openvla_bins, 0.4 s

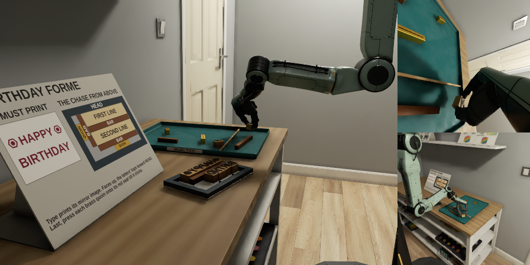R 193 -38 1351, 38 78 50, -55 -24 80, 13, tips 20 32 148, 21 77 149, 8 53 82, -13 49 73. Base. Camera 349, 0 -97 -24

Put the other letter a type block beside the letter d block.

92 119 111 126 85 115 0 128 128 128 128 128 128 128 128 125 128 129 126 128 128 128
